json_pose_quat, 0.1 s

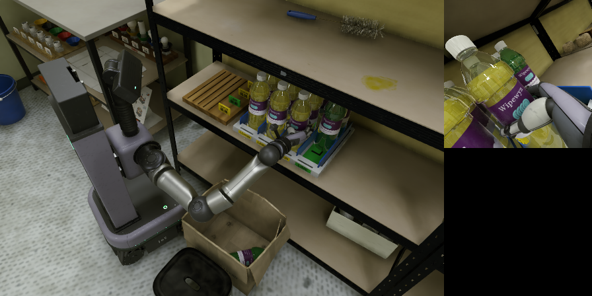R 558 -409 721, 70 72 -5, 72 -70 -1, 60, tips 8 5 106, 16 78 107, 3 77 106, -10 79 102. Base. Camera -167 -947 1521, 39 55 -74, 82 -58 0
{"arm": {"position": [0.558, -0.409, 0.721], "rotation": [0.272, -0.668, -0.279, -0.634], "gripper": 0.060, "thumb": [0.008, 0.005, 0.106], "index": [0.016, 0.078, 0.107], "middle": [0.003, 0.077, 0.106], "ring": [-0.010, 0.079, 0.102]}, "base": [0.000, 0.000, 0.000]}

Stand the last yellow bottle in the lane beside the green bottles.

{"arm": {"position": [0.557, -0.408, 0.724], "rotation": [0.270, -0.666, -0.281, -0.636], "gripper": 0.045, "thumb": [0.013, 0.028, 0.105], "index": [0.017, 0.061, 0.107], "middle": [0.003, 0.072, 0.105], "ring": [-0.010, 0.074, 0.102]}}
